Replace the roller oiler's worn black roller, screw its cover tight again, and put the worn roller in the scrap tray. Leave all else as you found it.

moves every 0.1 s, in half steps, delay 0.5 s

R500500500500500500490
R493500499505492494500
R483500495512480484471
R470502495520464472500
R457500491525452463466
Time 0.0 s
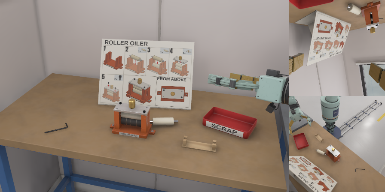C527 R573624531423508563438471428176e636499470

R447502490530442454500
R438502485532438451466
R433502486532438448500
R427502486534438447467
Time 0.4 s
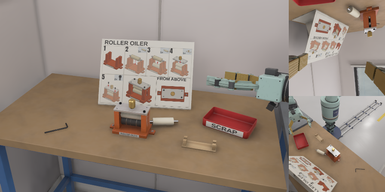C527 R569624530416512553446484418147e635498469

R424500486535438448500
R423502485535438448467
R423504485534440450500
R424502486532442451500
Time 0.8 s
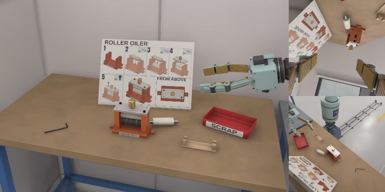C527 R557625527407533518487518402104e624489465

R430504489531446453479
R433502486533446454500
R435504485533446454472
R440504487531448456500
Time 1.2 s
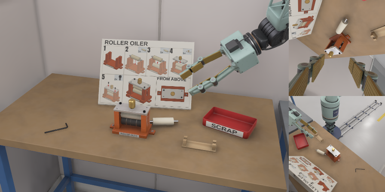C527 R541625524423563490541538417062e603480459

R443504489531448456487
R448504489531448456500
R453504490530450457500
R465506491525458466500
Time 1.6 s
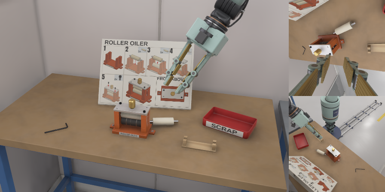C527 R525626521458589483584532457026e580473450

R477504493518470473500
R488502495512484484500
hold
hold
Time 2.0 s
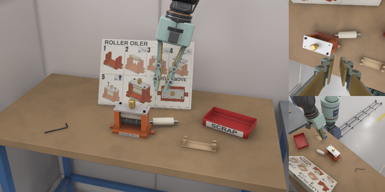C527 R516627520487599492599512493019e560470441

hold
R481516497499498501500
R464532495500496500500
R456556496500494500500
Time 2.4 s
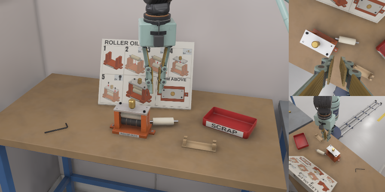C527 R512627519500600500600500508019e553469436

R461568495
R473566497
R484554497501498501500
R496538499501498501500
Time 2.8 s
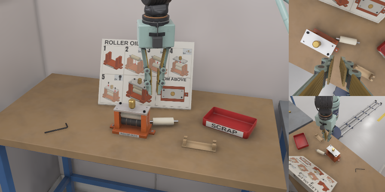C527 R508630519500600500600500509019e550471437

R500532500
R500518500
R500504500
hold
